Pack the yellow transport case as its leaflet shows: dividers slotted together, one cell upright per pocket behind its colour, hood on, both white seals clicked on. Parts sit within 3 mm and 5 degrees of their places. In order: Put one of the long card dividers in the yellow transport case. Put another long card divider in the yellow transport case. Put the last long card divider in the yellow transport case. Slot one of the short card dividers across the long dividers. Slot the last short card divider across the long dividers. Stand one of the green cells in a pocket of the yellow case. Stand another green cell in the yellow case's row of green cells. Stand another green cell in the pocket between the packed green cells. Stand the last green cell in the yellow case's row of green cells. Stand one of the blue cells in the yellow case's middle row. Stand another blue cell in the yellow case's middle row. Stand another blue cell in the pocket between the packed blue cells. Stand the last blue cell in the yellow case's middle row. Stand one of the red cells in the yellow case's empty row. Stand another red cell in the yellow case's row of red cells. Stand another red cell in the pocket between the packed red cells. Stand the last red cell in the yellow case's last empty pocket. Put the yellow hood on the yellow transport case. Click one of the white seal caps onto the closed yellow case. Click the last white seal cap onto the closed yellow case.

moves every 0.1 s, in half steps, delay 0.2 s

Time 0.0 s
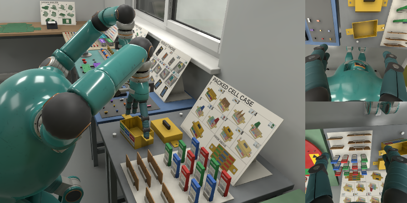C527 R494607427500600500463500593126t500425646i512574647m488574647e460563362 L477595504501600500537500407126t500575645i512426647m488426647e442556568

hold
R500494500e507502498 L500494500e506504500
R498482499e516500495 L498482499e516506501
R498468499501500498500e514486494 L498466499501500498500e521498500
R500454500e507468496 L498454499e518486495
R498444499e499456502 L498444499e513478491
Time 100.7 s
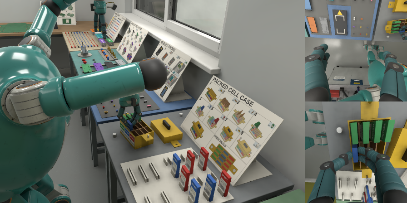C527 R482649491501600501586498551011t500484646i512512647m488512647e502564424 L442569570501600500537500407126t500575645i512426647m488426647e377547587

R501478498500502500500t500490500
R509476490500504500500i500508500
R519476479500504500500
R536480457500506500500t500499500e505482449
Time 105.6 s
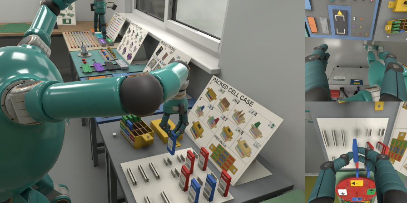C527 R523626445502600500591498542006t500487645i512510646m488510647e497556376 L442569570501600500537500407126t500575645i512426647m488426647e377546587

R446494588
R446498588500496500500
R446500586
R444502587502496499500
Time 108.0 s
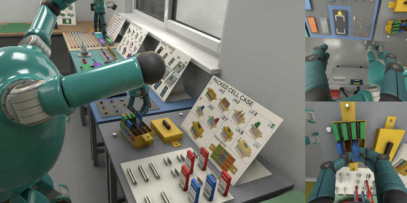C527 R492641497504600501585496552006t500487645i512510646m488510647e501560425 L442569570501600500537500407126t500575645i512426647m488426647e377547587

R500526500
hold
R500502500
hold
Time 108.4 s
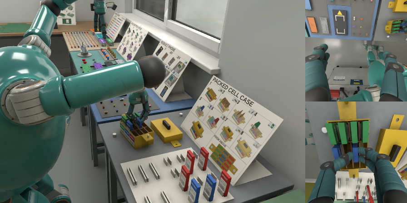C527 R492649496504600501585496552006t500487644i512510646m488510647e501564427 L442569570501600500537500407126t500575645i512426647m488426647e377547587

R500500500
Rt500517492i500486494m500485493
R500502500t500506498i500495498m500495498
Rt500499500i500501500m500501500
R500502500t500498500i500502500m500502500
R500500500t500497500i500503500m500503500
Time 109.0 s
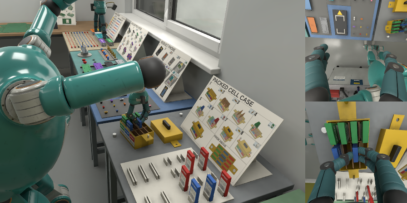C527 R492649497504600501585496552009t500485645i512511647m488511647e501564427 L442569570501600500537500407126t500575645i512426647m488426647e377546587

R500496500t500496500i500504500m500504500
R500490500t500487500i500514500m500514500
R500482500i500514500m500515500
R501478498
R504476493500502500500t500497500i500506500
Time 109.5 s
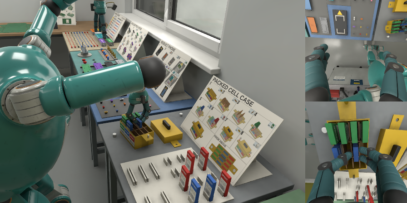C527 R492648497504600501585496552019t500480645i512516647m488516647e501563427 L442569570501600500537500407126t500575645i512426647m488426647e377546587

R512474481499504502500
R524480455499504502500
R538486430500504500500
R547492416498504499500e509488417
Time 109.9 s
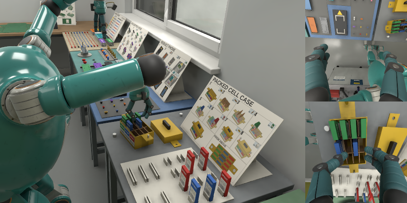C527 R493643495504600501586496551039t500471645i512527647m488528647e501561424 L442569570501600500537500407126t500575645i512426647m488426647e377546587

R548496410498504501500e504488413
R548498410499504502500e500494412
R550500411e495498413
R550500411500504500500e490498415
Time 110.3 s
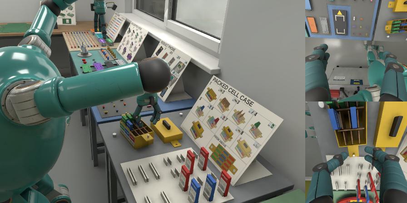C527 R502641477503600500587497548040t500471645i512528647m488528647e503558406 L442569570501600500537500407126t500575645i512426647m488426647e377546587

R550498411498504499500
R549502408498504501500
R548500410499504502500
R550500411
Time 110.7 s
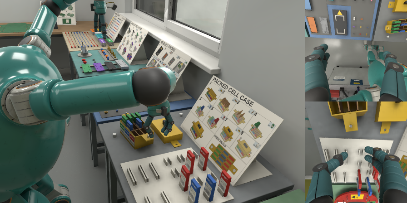C527 R514640455503600500589497546040t500471645i512528647m488528647e500558383 L442569570501600500537500407126t500575645i512426647m488426647e377547587

R550500411498502499500
R549500408498504499500e473496444
R549500408
R550500411500504500500
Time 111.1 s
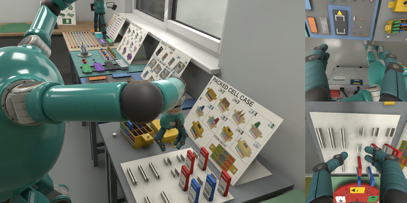C527 R525641435502600500590498544040t500471645i512528647m488528647e494559368 L442569570501600500537500407126t500575645i512426647m488426647e377547587

R548504410499504502500
R547502414499504502500
R542502423498504499500
R532504443498506499500
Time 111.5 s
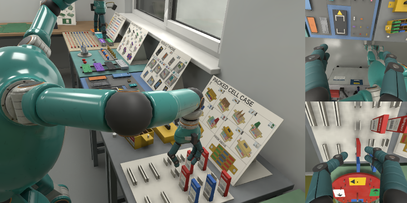C527 R534641417501600500591499541040t500471645i512528647m488528647e490561361 L442569570501600500537500407126t500575645i512426647m488426647e377546587

R522504463
R512502483500504500500
hold
hold
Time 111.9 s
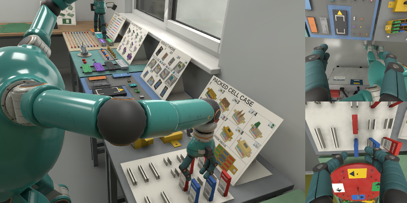C527 R542642404501600499592499538040t500471645i512528647m488528647e488562357 L442569570501600500537500407126t500575645i512426647m488426647e377546587

hold
hold
R498516501t500504501i500495500m500495500
R497532503e508504507
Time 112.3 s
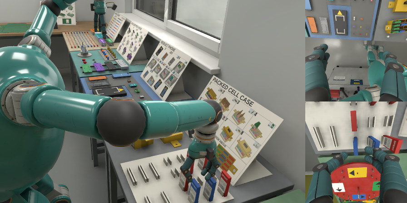C527 R542642403501600499593499537040t500471645i512528647m488528647e487562356 L442569570501600500537500407126t500575645i512426647m488426647e377546587

R499534504t500505500i500495500m500494500
R499526502t500506500i500495500m500494500
R498518499t500506500i500495500m500494500
Rt500506500i500495500m500494500
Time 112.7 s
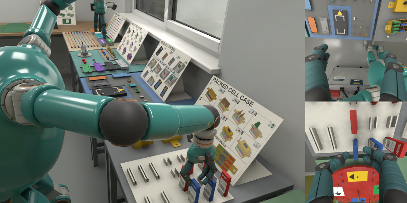C527 R542647404501600499593499537030t500476646i512523647m488523647e488563358 L442569570501600500537500407126t500575645i512426647m488426647e377546587

R500500500t500506500i500495500m500494500
Rt500506500i500495500m500494500
Rt500506500i500495500m500494500
Rt500506500i500495500m500494500
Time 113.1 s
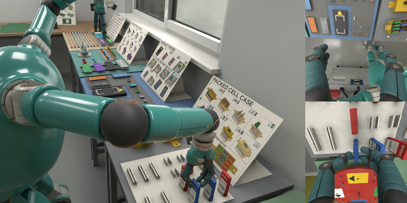C527 R541649404501600499593499537015t500484646i512517647m488515647e489564358 L442569570501600500537500407126t500575645i512426647m488426647e377546587

Rt500506500i500495500m500494500
Rt500502499i500499499m500498499
R500500500499500502500t500510495i500492497m500491496
R500500500t500520489i500485493m500484492
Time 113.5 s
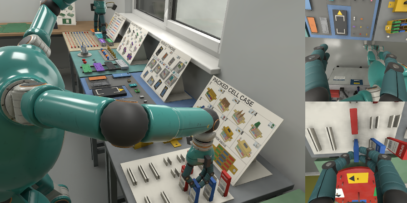C527 R541649404501600499593499537009t500487647i512514647m488512648e489564358 L442569570501600500537500407126t500575645i512426647m488426647e377546587

R500492500t500526485i500480491m500479490
R500482500t500525486
R500478500
R500476500
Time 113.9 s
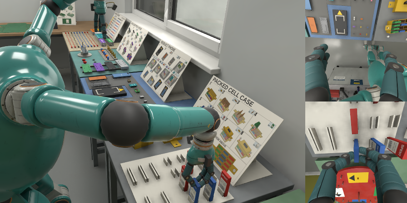C527 R541648404500600499593500537006t500489645i512512646m488511647e489564358 L442569570501600500537500407126t500575645i512426647m488426647e377546587

R500470500
R498458499
R496436505500498500500
R491416514500496500500
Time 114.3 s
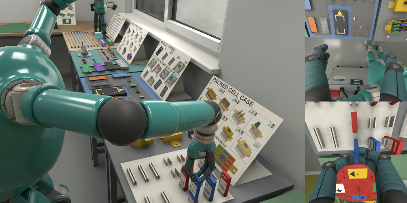C527 R542641404500600499593500537006t500489645i512512646m488511647e488562357 L442569570501600500537500407126t500575645i512426647m488426647e377546587

R479414533500494500500e491470503
R465424552500494500500e498472512
R455448572500496500500e505478518
R450472583501496498500e512478529
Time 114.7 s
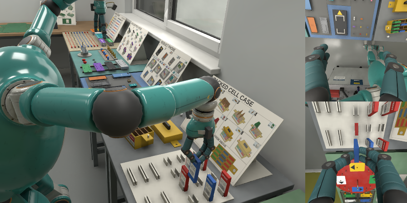C527 R537622411501600499591499541006t500489645i512512646m488511647e486556357 L442569570501600500537500407126t500575645i512426647m488426647e377547587

R445490590500496500500e520486537
R443496591500496500500e524492543
R443500591500496500500e525492547
R445500590500496500500e524484558
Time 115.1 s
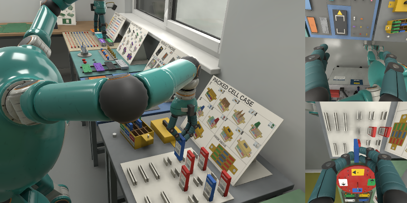C527 R527619428502600499590499543006t500489645i512512646m488511647e488553362 L442569570501600500537500407126t500575645i512426647m488426647e377547587

R445502590500496500500
R443500591
R443500591502498501500
R443500589502496501500e517488574
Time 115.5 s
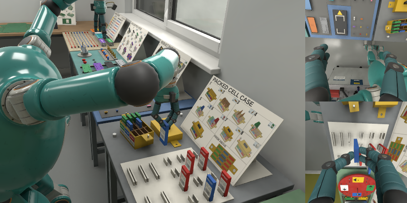C527 R513619450503600499589498546006t500489645i512512646m488511647e495550379 L442569570501600500537500407126t500575645i512426647m488426647e377547587

R445502590e513486581
R445504590500498500500e509488586
R443506589500496500500e506494590
R443506589e502496590
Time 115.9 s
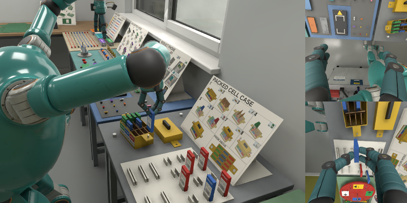C527 R501619470503600499588498548006t500489645i512512646m488511647e498547397 L442569570501600500537500407126t500575645i512426647m488426647e377546587

R446512586502496499500e496500589
R453516578502494499500
R466520557
R479520533500496500500
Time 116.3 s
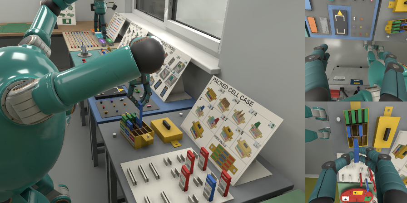C527 R491621487503600500586497550006t500489645i512512646m488511647e498547412 L442569570501600500537500407126t500575645i512426647m488426647e377546587

R491514514
hold
R500500500502500499500
hold
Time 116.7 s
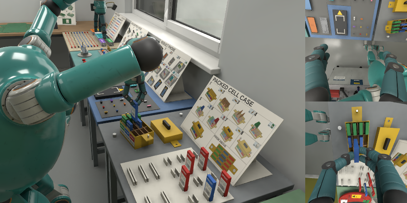C527 R487625493503600500585497552006t500489645i512512646m488511647e498549422 L442569570501600500537500407126t500575645i512426647m488426647e377547587

hold
R500510500500496500500
R498522499500492500500
R498536499500494500500
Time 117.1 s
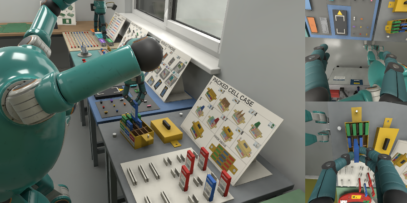C527 R487625494504600501585496552006t500489645i512512646m488511647e498549422 L442569570501600500537500407126t500575645i512426647m488426647e377547587

R500544500
R500542500
R500536500e501510509
R500540500e501512509
